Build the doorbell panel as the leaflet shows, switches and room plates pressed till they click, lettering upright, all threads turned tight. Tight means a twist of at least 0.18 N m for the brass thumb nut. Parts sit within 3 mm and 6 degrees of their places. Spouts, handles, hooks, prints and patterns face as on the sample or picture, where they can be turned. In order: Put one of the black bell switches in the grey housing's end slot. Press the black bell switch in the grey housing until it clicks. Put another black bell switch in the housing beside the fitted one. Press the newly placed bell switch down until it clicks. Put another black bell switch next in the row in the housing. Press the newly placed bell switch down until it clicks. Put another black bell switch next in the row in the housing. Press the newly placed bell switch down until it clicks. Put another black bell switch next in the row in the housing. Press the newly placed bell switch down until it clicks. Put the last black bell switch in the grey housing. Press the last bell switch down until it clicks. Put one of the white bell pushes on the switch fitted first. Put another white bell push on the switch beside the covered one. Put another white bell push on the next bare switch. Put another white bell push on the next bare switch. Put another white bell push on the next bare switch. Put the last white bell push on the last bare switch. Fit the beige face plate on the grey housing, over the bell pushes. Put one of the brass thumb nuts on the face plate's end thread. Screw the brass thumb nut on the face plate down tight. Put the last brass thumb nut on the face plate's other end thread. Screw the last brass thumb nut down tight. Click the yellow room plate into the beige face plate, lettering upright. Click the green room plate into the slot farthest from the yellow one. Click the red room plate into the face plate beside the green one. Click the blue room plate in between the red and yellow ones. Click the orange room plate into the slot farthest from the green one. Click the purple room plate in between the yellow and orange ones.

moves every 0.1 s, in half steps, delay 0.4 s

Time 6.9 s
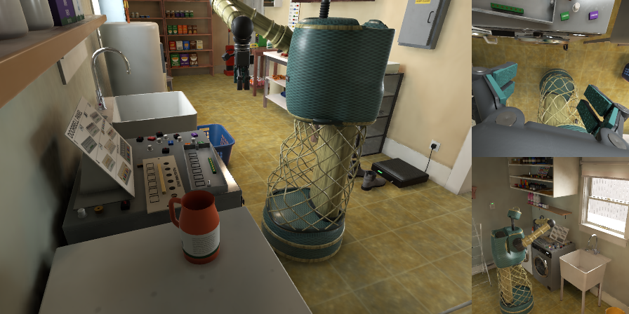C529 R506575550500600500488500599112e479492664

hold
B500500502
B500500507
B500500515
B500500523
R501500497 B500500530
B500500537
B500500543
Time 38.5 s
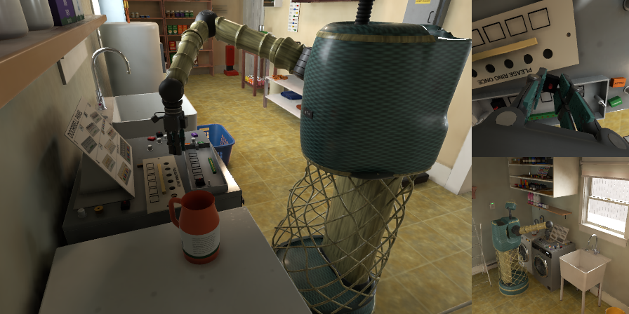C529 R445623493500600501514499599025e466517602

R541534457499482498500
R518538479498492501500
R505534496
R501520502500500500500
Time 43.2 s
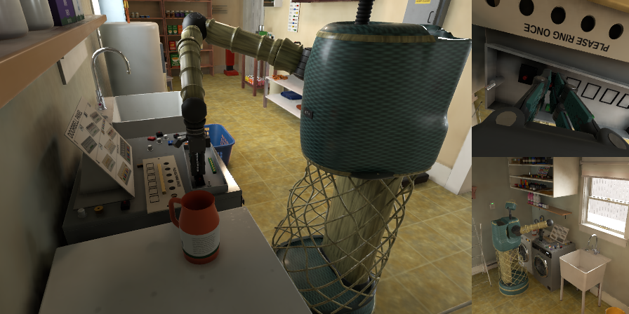C529 R465633472500600500474500597010e456519577

R503520501
R503504501
R502502499
R502500499
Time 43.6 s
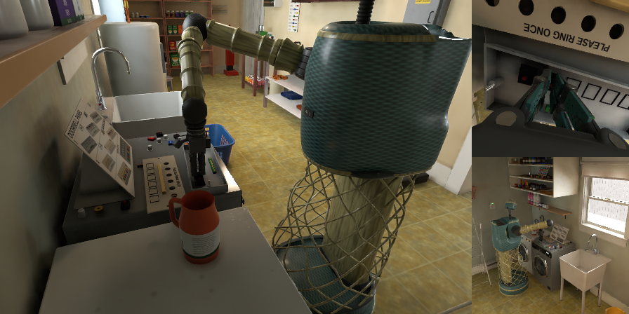C529 R465633472499600500474500597010e456521577

hold
R501500502
R501500502500500500523
R500494500
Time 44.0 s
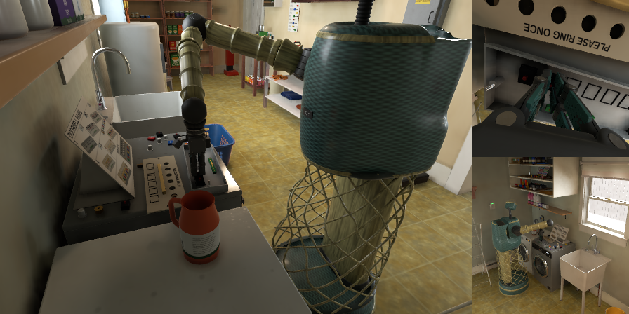C529 R465633472500600500474500597010e456520578

R499486498
R499474498
R497464505500502500500
R486460534500508500500
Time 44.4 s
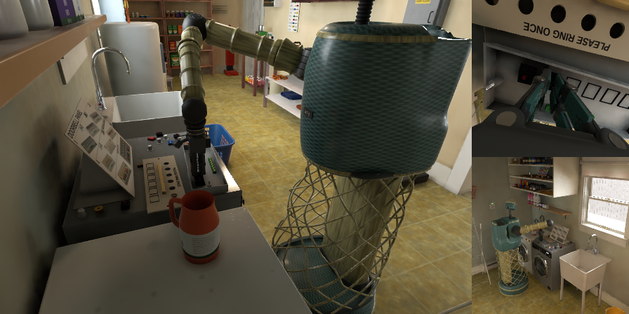C529 R465633473500600500474500597026e456520578

R474462568500516500500
R463476592500528500500
R455492607500536500500e545514612
R454500610502542499500
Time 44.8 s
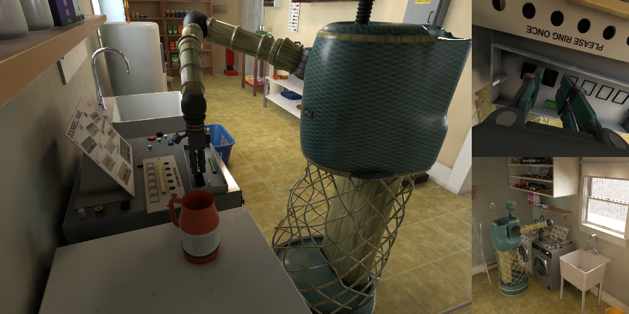C529 R465628473500600500474500597033e457517580

R455502612502550499500
R456500609503554501500
R456500609503554501500
R455500612502556499500e562530591
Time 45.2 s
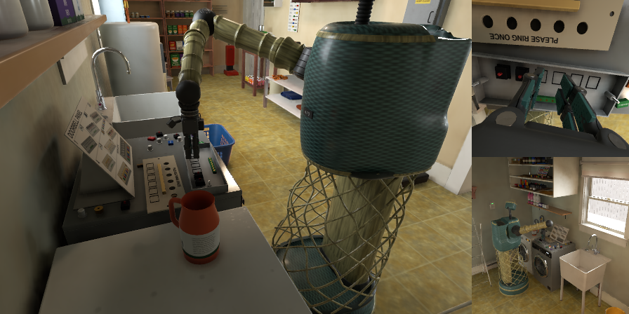C529 R456623494500600499497501600033e469518606

R453498612500558500500
R455500612503556501500
R454500610503554501500
R456498609503550501500
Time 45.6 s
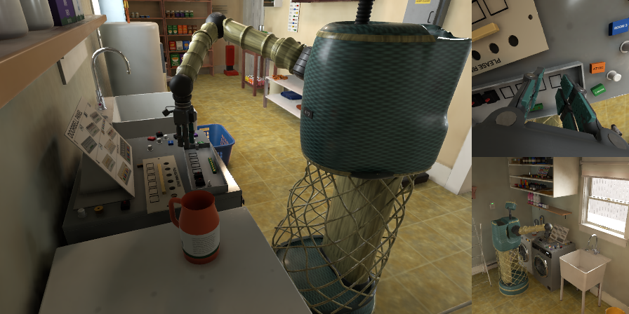C529 R446623518500600499537500593033e482522627

R456500609503544501500
R459506600503536501500
R465516585502528499500
R478524554503516501500
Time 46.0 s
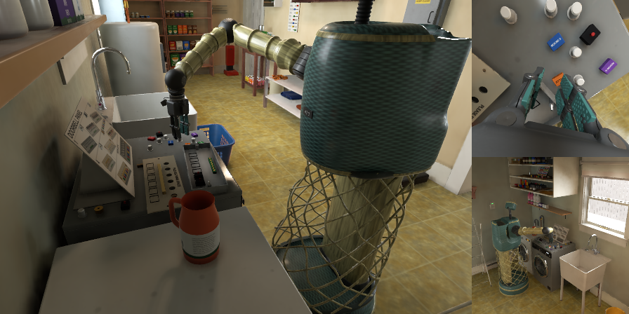C529 R437623540500600499568500573033e492527639

R490532522503508501500
R495526504
R498514501
hold
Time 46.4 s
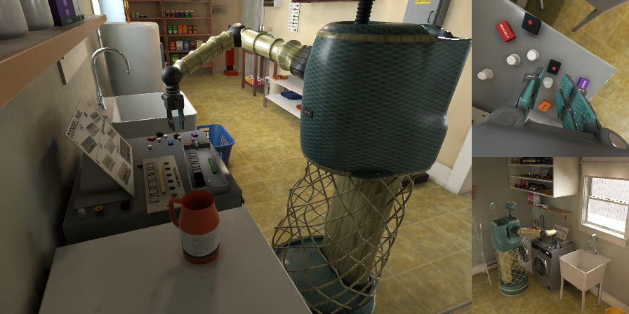C529 R428626563501600499587500550033e503534650

R501500497
hold
hold
hold
